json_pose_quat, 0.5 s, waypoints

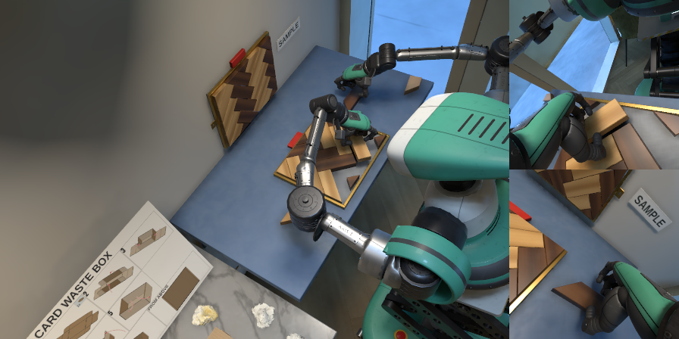R 558 -354 830, 0 0 -100, 100 2 0, 29, tips 16 16 107, 16 77 108, 6 43 74, -10 40 66, -22 39 60. L 434 -160 845, 0 1 -100, 71 71 0, 22, tips 17 -21 107, 17 -72 108, 6 -45 63, -10 -43 56, -22 -42 51. Base. Camera 62 665 1990, 43 -41 -81, -81 -57 -14
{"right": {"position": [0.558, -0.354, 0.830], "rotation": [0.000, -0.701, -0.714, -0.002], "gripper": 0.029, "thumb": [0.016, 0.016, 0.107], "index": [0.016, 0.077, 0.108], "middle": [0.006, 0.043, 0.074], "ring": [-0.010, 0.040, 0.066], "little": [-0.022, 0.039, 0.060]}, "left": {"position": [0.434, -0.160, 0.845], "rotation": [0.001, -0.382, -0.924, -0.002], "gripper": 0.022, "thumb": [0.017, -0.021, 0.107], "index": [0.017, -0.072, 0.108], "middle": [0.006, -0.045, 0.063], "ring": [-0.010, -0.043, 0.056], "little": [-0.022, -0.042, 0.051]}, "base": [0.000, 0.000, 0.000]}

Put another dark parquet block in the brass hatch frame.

{"right": {"position": [0.553, -0.356, 0.811], "rotation": [0.000, -0.703, -0.711, -0.002], "gripper": 0.030, "index": [0.017, 0.077, 0.108], "middle": [0.006, 0.043, 0.073], "ring": [-0.010, 0.040, 0.065], "little": [-0.021, 0.039, 0.059]}, "left": {"position": [0.438, -0.163, 0.824], "rotation": [0.018, -0.382, -0.924, -0.001], "gripper": 0.007, "thumb": [0.018, -0.039, 0.100], "index": [0.019, -0.055, 0.100], "middle": [0.006, -0.045, 0.062], "little": [-0.022, -0.042, 0.050]}}
